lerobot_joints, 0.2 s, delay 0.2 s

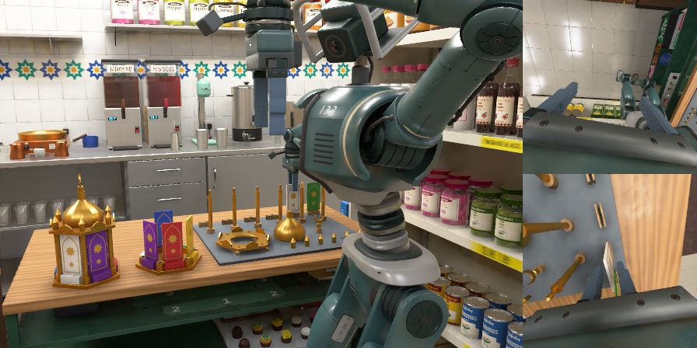R joints 88 124 -111 61 102 -71 -74, -3 -764 132, 0 0 -100, 16 -99 0, 26. L joints 9 125 19 109 133 -102 27, 305 359 484, 0 0 -100, 0 -100 0, 110. Torso joints 439. Base. Camera 429 1016 538, -17 -97 -19, -99 17 -1
{"right_j1.pos": 88.2, "right_j2.pos": 123.7, "right_j3.pos": -110.5, "right_j4.pos": 61.2, "right_j5.pos": 101.8, "right_j6.pos": -71.4, "right_j7.pos": -74.1, "right_grip.pos": 23, "left_j1.pos": 9.0, "left_j2.pos": 124.7, "left_j3.pos": 19.3, "left_j4.pos": 109.4, "left_j5.pos": 133.1, "left_j6.pos": -101.8, "left_j7.pos": 27.4, "left_grip.pos": 100, "t1.pos": 439.4, "forward.pos": 0.0, "left.pos": 0.0, "turn_left.pos": 0.0}

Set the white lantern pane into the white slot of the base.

{"right_j1.pos": 88.2, "right_j2.pos": 123.7, "right_j3.pos": -110.5, "right_j4.pos": 61.2, "right_j5.pos": 101.8, "right_j6.pos": -71.4, "right_j7.pos": -74.1, "right_grip.pos": 0, "left_j1.pos": 9.0, "left_j2.pos": 124.7, "left_j3.pos": 19.3, "left_j4.pos": 109.4, "left_j5.pos": 133.1, "left_j6.pos": -101.8, "left_j7.pos": 27.4, "left_grip.pos": 100, "t1.pos": 439.4, "forward.pos": 0.0, "left.pos": 0.1, "turn_left.pos": 0.0}
